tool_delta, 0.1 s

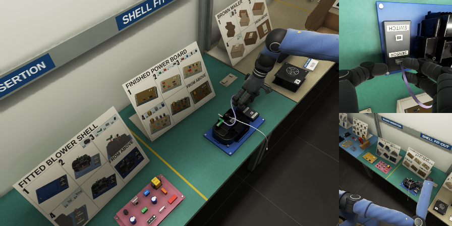R 284 963 809, -27 95 -14, -75 -30 -59, 26, tips 0 -26 158, 15 22 160, -15 24 160. Base. Camera 1804, -6 78 63, 100 7 0

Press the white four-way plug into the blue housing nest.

R500493504500500500497t500500500i500495496m500499499 B500500500
